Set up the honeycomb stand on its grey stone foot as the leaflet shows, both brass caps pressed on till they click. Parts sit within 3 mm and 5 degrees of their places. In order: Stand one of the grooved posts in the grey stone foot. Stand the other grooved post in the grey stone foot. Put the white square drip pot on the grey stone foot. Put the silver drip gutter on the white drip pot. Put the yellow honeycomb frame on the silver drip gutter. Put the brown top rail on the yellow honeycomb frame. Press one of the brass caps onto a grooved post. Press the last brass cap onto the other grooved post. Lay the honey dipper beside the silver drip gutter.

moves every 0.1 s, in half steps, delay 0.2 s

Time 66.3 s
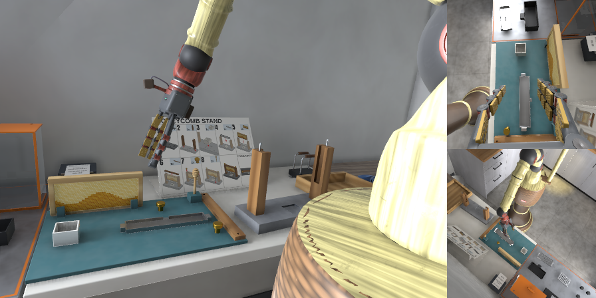C514 R456550434462591483460500592076e523408385

R410554459488504530500
R412558459490504528500
R416562459492502526500
R422564461494502520500
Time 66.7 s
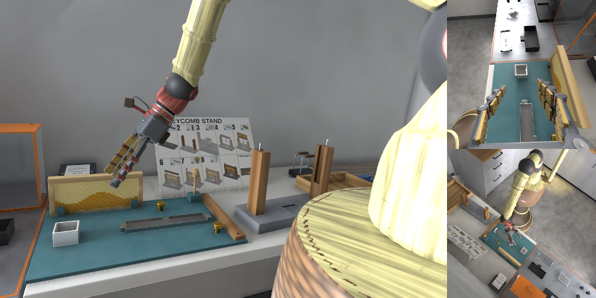C514 R437561426444580476461501592076e514420390

R434564465496502512500
R450558474498502506500
R470548484500502504500
R488532492
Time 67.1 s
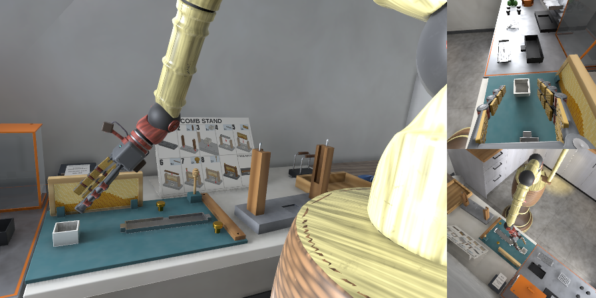C514 R421575419436572473461500592076e504435392

hold
hold
hold
hold
